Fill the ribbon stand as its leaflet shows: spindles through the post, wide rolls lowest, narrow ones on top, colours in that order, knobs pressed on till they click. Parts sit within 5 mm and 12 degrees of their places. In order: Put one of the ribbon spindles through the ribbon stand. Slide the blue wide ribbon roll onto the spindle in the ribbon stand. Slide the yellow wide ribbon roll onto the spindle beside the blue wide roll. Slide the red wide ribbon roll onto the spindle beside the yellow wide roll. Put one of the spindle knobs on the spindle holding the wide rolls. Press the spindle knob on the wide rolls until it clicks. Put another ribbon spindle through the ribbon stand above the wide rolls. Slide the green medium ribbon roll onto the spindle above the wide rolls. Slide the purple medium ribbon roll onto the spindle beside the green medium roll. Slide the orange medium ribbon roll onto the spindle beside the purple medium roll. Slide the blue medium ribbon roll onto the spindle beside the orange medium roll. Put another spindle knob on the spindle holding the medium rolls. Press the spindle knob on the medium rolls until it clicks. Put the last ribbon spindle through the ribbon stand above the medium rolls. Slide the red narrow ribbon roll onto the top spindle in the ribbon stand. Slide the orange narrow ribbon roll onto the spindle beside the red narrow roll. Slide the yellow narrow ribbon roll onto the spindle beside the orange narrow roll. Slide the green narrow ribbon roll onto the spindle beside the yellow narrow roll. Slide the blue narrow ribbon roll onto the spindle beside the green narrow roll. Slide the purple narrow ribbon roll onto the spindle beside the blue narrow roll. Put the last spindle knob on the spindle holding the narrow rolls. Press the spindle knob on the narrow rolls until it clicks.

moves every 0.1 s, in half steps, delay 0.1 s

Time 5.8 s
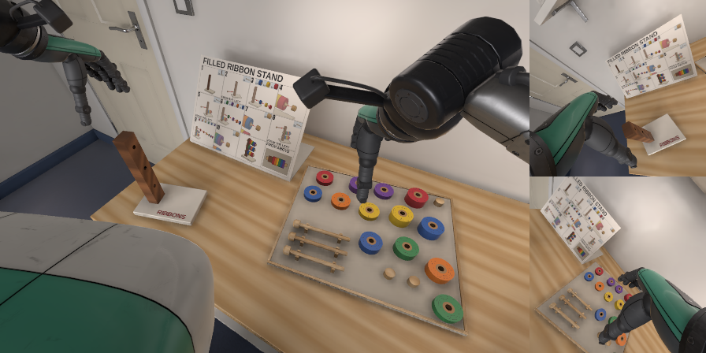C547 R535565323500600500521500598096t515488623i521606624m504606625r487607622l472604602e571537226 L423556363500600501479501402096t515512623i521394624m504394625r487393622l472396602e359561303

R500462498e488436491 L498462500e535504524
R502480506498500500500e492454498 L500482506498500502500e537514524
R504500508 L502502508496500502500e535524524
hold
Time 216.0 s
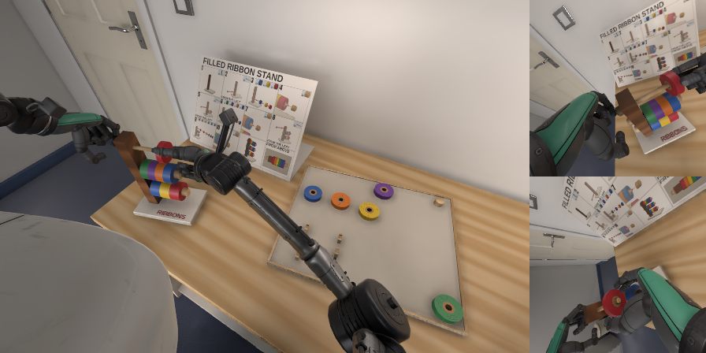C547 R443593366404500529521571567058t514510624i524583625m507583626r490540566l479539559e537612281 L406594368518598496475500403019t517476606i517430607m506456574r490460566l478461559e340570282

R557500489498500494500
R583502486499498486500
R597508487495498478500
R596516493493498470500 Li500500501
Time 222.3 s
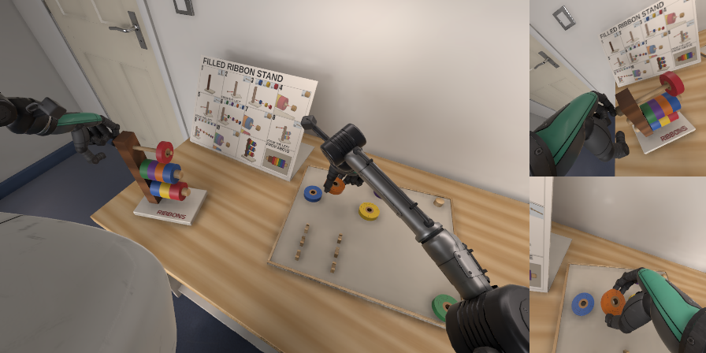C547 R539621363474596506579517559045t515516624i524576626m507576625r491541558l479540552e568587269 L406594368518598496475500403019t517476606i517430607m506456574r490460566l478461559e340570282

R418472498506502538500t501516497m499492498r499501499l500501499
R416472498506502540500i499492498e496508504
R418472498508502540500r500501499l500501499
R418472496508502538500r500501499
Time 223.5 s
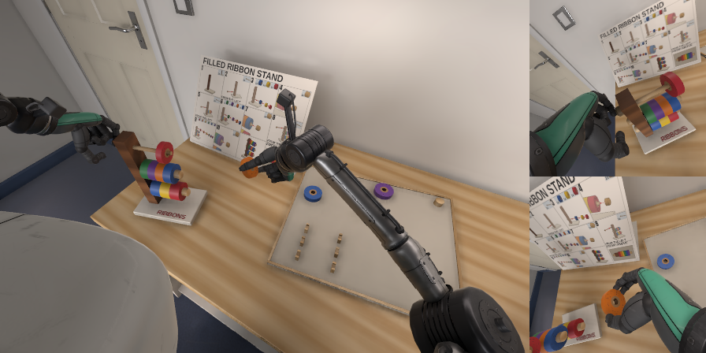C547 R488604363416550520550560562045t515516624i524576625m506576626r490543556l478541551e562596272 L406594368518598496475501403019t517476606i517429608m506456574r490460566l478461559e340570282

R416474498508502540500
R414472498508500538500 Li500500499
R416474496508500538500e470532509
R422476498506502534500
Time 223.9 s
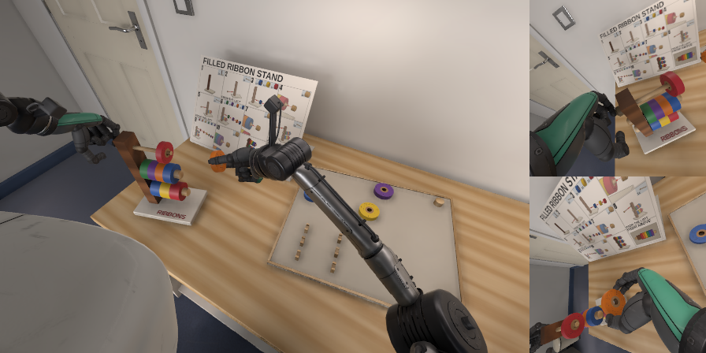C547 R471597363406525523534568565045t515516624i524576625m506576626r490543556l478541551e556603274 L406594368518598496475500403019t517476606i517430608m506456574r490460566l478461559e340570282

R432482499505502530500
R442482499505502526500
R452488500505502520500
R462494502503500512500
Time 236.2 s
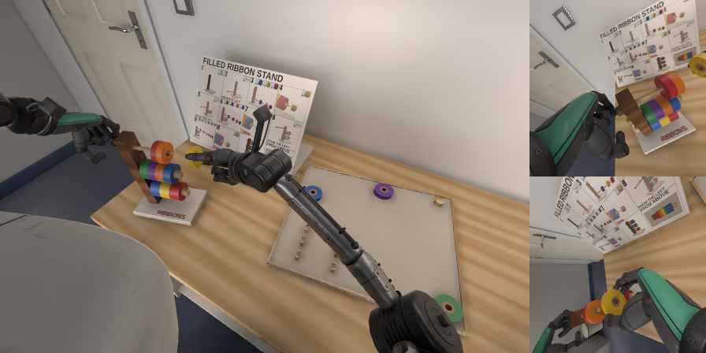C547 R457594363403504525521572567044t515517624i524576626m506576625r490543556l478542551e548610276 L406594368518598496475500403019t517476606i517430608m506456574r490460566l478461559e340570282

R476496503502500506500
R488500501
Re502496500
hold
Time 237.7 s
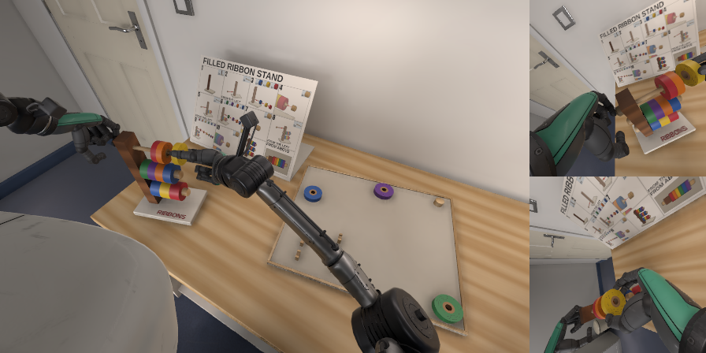C547 R451594364404497528518571568044t515517624i524576626m506576625r490543556l478542551e544612277 L406594368518598496475500403019t517476606i517429607m506456574r490460566l478461559e340570282

R490500502
R492500502
R490498502500500502500
R482498505
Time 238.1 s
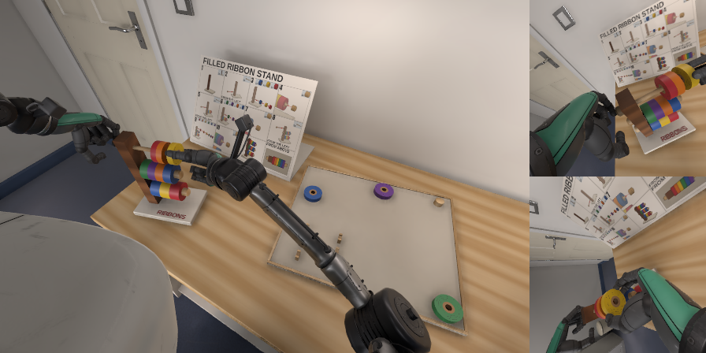C547 R448594365404496529518571568044t515517624i524576626m506576625r490543556l478542551e542613278 L406594368518598496475500403019t517476606i517429608m506456574r490460566l478461559e340570282

R476498507
R474498507
R476498505
Li500500499
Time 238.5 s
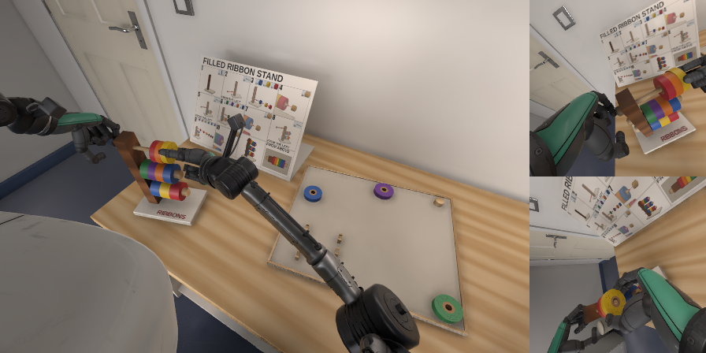C547 R444593366404496529517571568044t515517624i524576626m506576625r490543556l478542551e538613280 L406594368518598496475500403019t517476606i517429608m506456574r490460566l478461559e340570282

hold
R500500500
hold
hold
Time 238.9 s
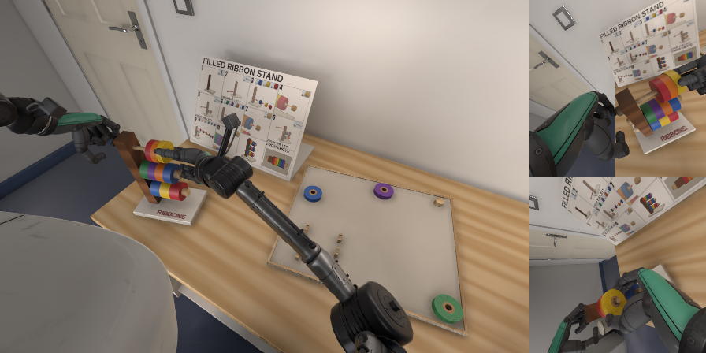C547 R442593367404496529517571568044t515517624i524576626m506576625r490543556l478542551e537613280 L406594368518598496475500403019t517476606i517429607m506456574r490460566l478461559e340570282

Rt500509499i500495499m500496499
Rt499500500i500499500m500499500
Rt500499500i500501500m500501500 Li500501501
Rt500499500i500502500m500502500
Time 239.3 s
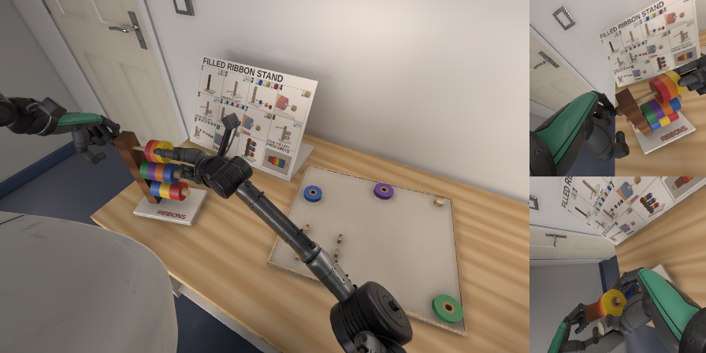C547 R442594367404496529517571568047t514515624i524577626m506576625r490543556l478542551e537613280 L406594368518598496475500403019t517476606i517429607m506456574r490460566l478461559e340570282

Rt501499500i500503500m500503500
Rt500498500i500503500m500503500
Rt500496500i500504500m500504500r500499504l501498502
Rt500497500l500499503
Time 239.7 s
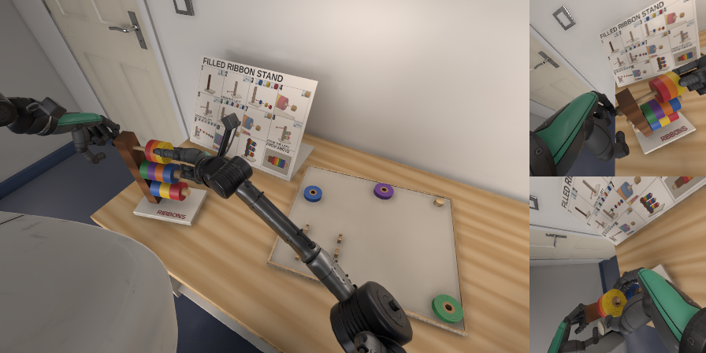C547 R442594367404496529517571568053t515512624i524581626m506581625r490542557l478541552e537613280 L406594368518598496475500403018t517476606i517430608m506456574r490460566l478461559e340570282

Rr500497504l500498505 Li500500499
Rr500499505l500499504
Rr500499505l500500502 Li500499500
Rr500500504l501500502
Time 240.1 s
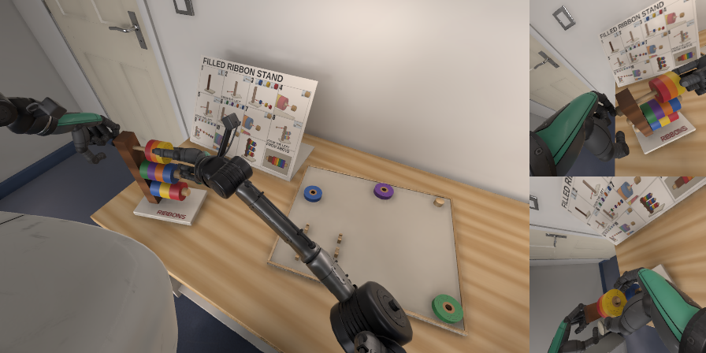C547 R442594367404496529517571568057t515511624i524582626m506582625r490540562l478539557e537613280 L406594368518598496475500403018t517476606i517430607m506456574r490460566l478461559e340570282

hold
Rl500500502
R512500497r500500501l500500502
R530500491500500498500e529496489
R555500485498500496500e547494480
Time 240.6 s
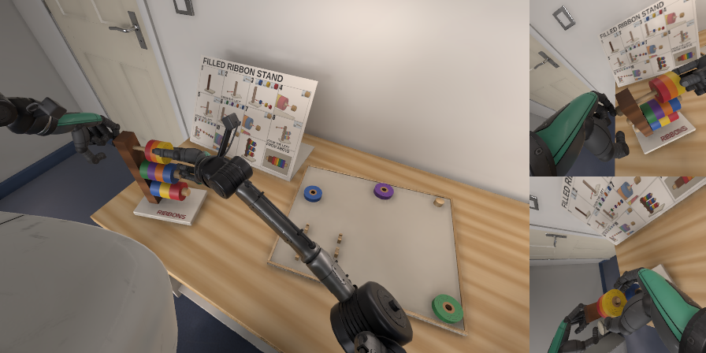C547 R444594366404496529517571568057t515511624i524582626m506582625r490540566l478539559e540613279 L406594368518598496475500403019t517476606i517429608m506456574r490460566l478461559e340570282

R577502476496500492500e564492469
R594508466493502486500e572488461
R602514459489504475500e576478460
R602518455485506469500e572468459
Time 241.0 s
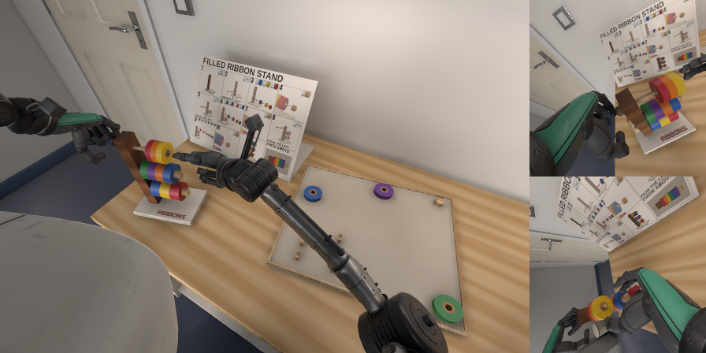C547 R460595361405504530524572565057t515511624i524582626m506582625r490540566l478539560e553610272 L406594368518598496475500403019t517476606i517429608m506456574r490460566l478461559e340570282

R602520455484506467500e568464459
R600520455482506467500e562462459
R600522455482506467500e556464459 Li500501499
R600520455484506467500e552462456
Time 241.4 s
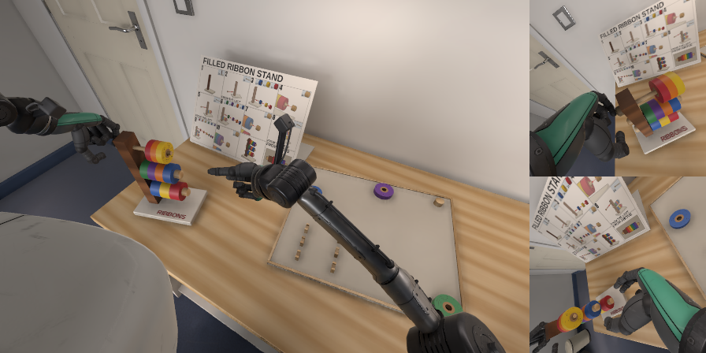C547 R478600353409525533540572556057t515511624i524582626m506582625r490540566l478539560e563605266 L406594368518598496475500403019t517476606i517429608m506456574r490460566l478461559e340570282

R600522455484506465500
R600522455482506465500
R600522455482504467500
R600522455482504467500
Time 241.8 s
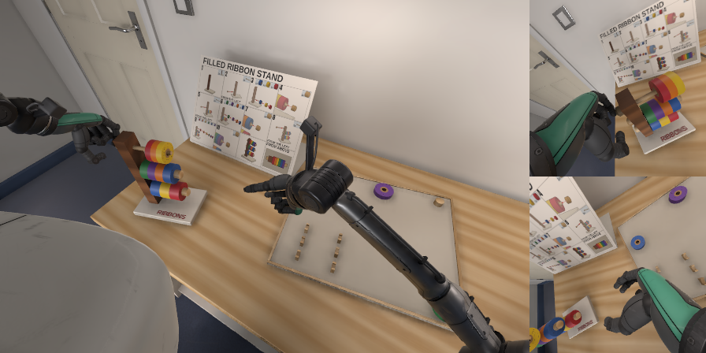C547 R501605342421552532561566544057t515511624i524582626m506582625r490540566l478539560e575596254 L406594368518598496475500403018t517476606i517430607m506456574r490460566l478461559e340570282

R600522455484506465500 Li500500501
R600522455484506465500
R598522455482506465500
R598524455482506467500
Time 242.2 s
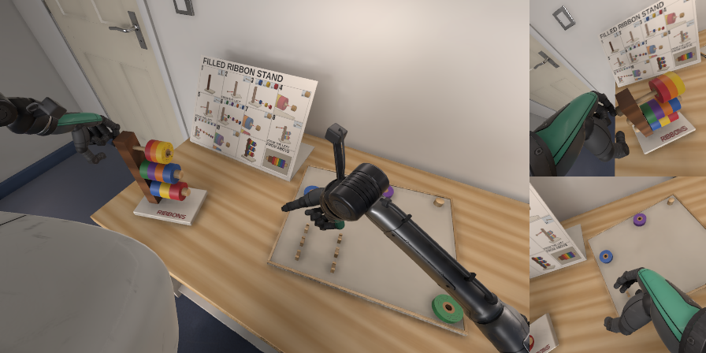C547 R521611333436571528576555535057t515511624i524582626m506582625r490540566l478539560e581590244 L406594368518598496475500403018t517476606i517430608m506456574r490460566l478461559e340570282

R598524457482506467500e518466455
R600524457484506465500
R598524457484506465500
R598524455482506467500
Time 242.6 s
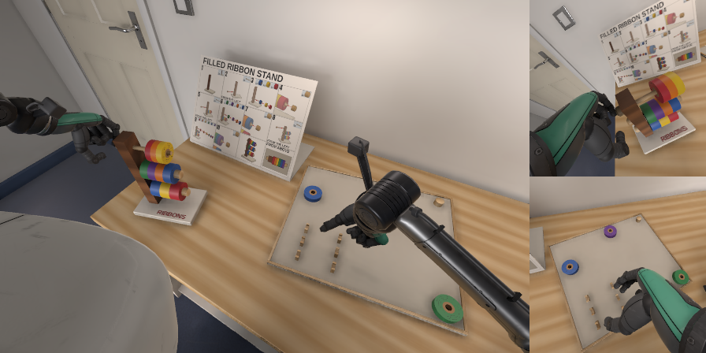C547 R542616323455587521588539526057t515511624i524582626m506582625r490540566l478539560e584583235 L406594368518598496475500403018t517476606i517430608m506456574r490460566l478461559e340570282

R596524455482506467500
R596522453484506467500
R595520448485506469500 Li500500499
R595512444485506471500
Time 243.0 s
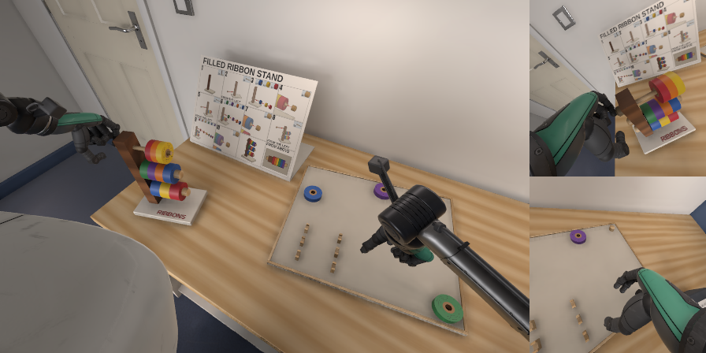C547 R562621314476596511596522518057t515511624i524582626m506582625r490540566l478539560e585578225 L406594368518598496475500403018t517476606i517430608m506456574r490460566l478461559e340570282

R591508438487506473500
R585500434489504479500
R575492430493502486500
R559498437494502490500
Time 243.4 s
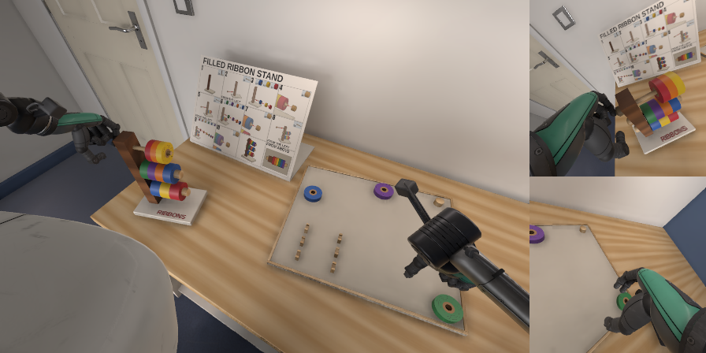C547 R581622301492600503599507514057t515511624i524582626m506582625r490540566l478539560e585568212 L406594368518598496475500403018t517476606i517430607m506456574r490460566l478461559e340570282

R542516450494502490500
R526532469496502492500 Li500500501
R513534487496502494500
R504526496
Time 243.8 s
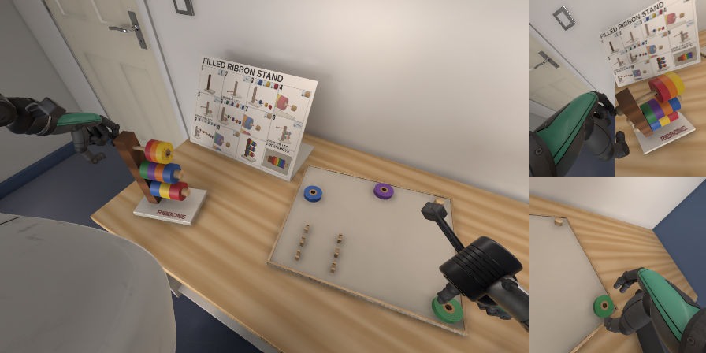C547 R588625292498600501599502513057t515511624i524582626m506582625r490540566l478539560e583562206 L406594368518598496475501403019t517476606i517429607m506456574r490460566l478461559e340570282

R500514500
hold
hold
hold
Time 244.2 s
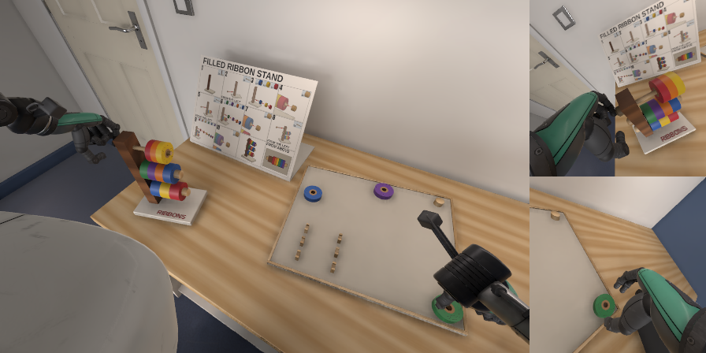C547 R589628291500600500599501512057t515511624i524582626m506582625r490540566l478539560e583563207 L406594368518598496475501403019t517476606i517430608m506456574r490460566l478461559e340570282

hold
R500514500
R500532500
R500542500 Li500499499
R500540502
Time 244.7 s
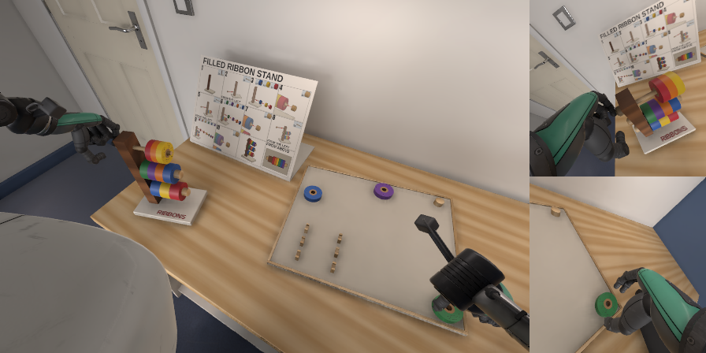C547 R589633292500600500599501512057t515511624i524582626m506582625r490540566l478539560e583564208 L406594368518598496475500403019t517476606i517429608m506456574r490460566l478461559e340570282

R500532500
R500524500
hold
Li500501500
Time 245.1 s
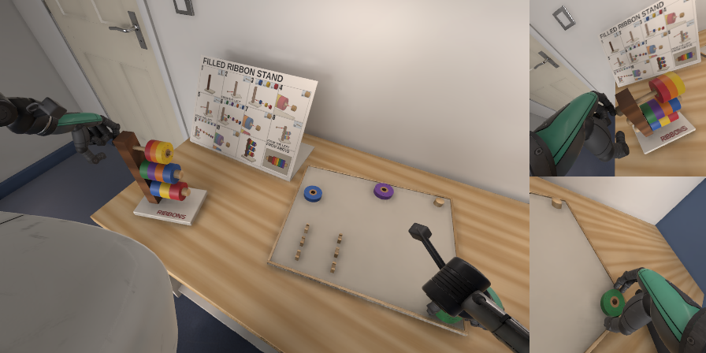C547 R589638292500600500599500512057t515511624i524582626m506582625r490540566l478539560e584566209 L406594368518598496475500403019t517476606i517429607m506456574r490460566l478461559e340570282

Rm501501500 Li500501501
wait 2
R500502500t500505500i500495500m500496501
hold
Rt500505500i500495500m500495500
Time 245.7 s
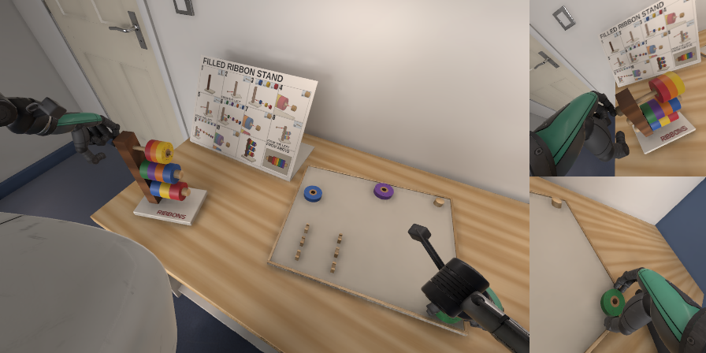C547 R589638292500600500599500512053t515513624i524580626m506582625r490540566l478539560e584566209 L406594368518598496475501403019t517477606i517429608m506456574r490460566l478461559e340570282

Rt500504500i500495500m500495500
Rt500499500i499499500m500495500
Rt501500500i499499500m500499500 Li500500499
Rt501507499i499496499m500498499r500500499l501500499
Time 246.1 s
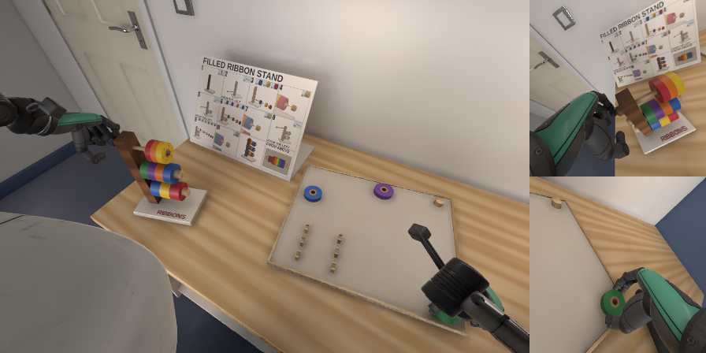C547 R589638292500600500599500512048t515514624i524577626m506578625r490540566l478539560e584566209 L406594368518598496475500403019t517477606i517429608m506456574r490460566l478461559e340570282

Rt501515498i500493499m500495499r500500497l501500497
Rt501519497i500491499m500493499
Rt501517497i499491499r500500497l501500497
R500488498t501517497i499489498m500491498r500500497
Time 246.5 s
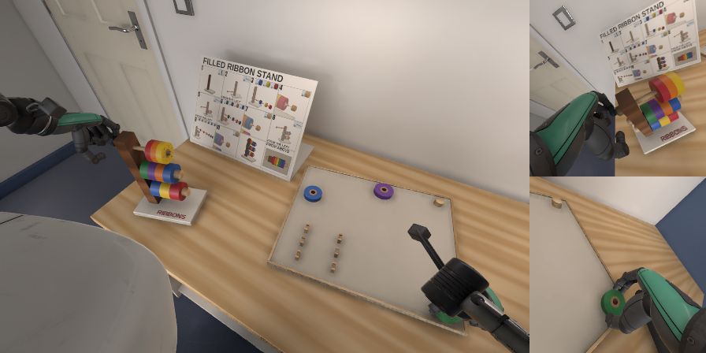C547 R589639292500600500599500512045t515517624i524577626m506577625r490540563l479539557e584566209 L406594368518598496475500403019t517476606i517429607m506456574r490460566l478461559e340570282

R500466500r500500497l500500498
R495444512502500502500r500500497l500500498 Li500501501
R485432529504498506500
R467444552506498508500r500501497l500501498
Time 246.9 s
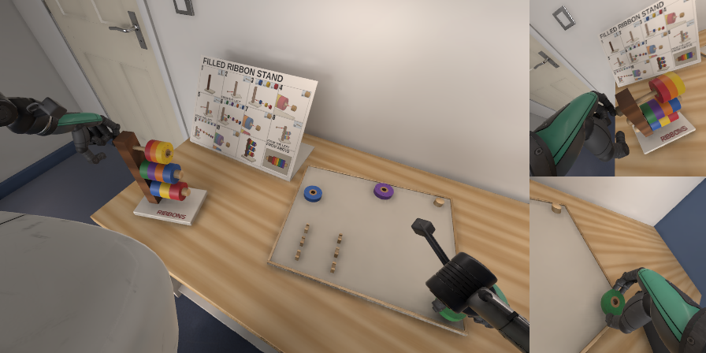C547 R589633292499600500599501512044t515517624i524576625m507577625r490540560l479540554e584565208 L406594368518598496475500403019t517476606i517430607m506456574r490460566l478461559e340570282

R448472576506498510500
R428488581507496514500
R414478572509496520500r500501499l500501498
R407464558513494525500e499534560 Li500500499
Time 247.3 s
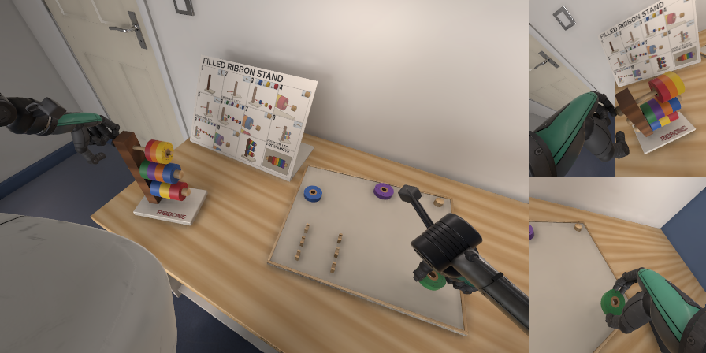C547 R576625307490599505598509515044t515517624i524576625m507577625r490541558l479541552e586577222 L406594368518598496475500403018t517476606i517430608m506456574r490460566l478461559e340570282

R403464551515494531500 Li500499499
R402468547516492533500r499501499
R400470547518492535500
R400472547518492537500
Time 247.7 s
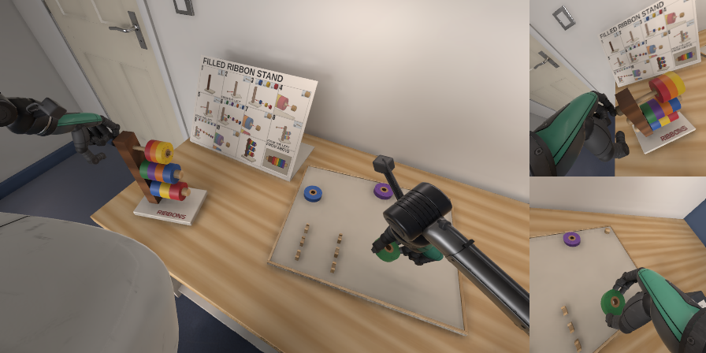C547 R556618318469594514594528521044t515517624i524576625m507577625r490542556l478541551e585582232 L406594368518598496475500403019t517476606i517429607m506456574r490460566l478461559e340571282

R400472547518492537500
R400472545518492537500
R398472545518492537500e486520541 Li500500501
R398474547518492537500
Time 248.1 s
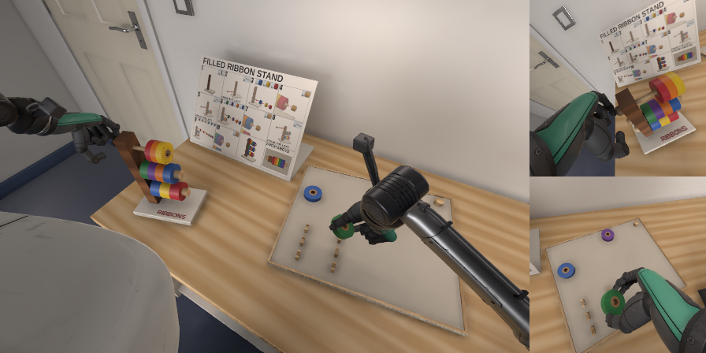C547 R535612328446581523583547530044t515517624i524576625m507577625r490542556l478541551e582587242 L406594368518598496475500403019t517476606i517429607m506456574r490460566l478461559e340570282

R398474547518492537500
R398476547518492537500
R400474547518492537500
R398474547518492537500
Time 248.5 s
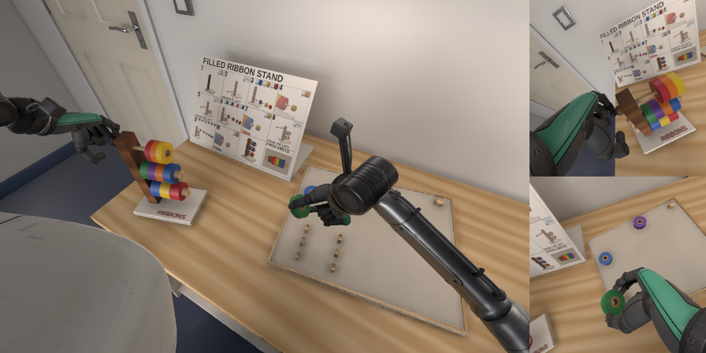C547 R516607337429565527570560540044t515517624i524576625m507577625r490542556l478541551e579592249 L406594368518598496475500403019t517476606i517429608m506456574r490460566l478461559e340570282

R398474547518492537500e468534545
R396476547520492537500e464534544
R398476549520492537500 Li500500499
R398476549518492537500
